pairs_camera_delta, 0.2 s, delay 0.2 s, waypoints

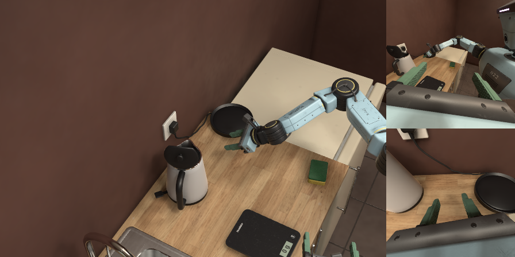R 143 48 1990, -70 16 70, 35 -77 53, 53. L 350 294 1340, 14 -55 83, 98 21 -2, 110. Camera 1619, -4 -67 -74

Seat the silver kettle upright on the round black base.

R: position x=+8 y=-32 z=+40 rotation rx=-2.7 ry=+3.0 rz=+2.1 grip=-1 | L: position x=+0 y=+0 z=+0
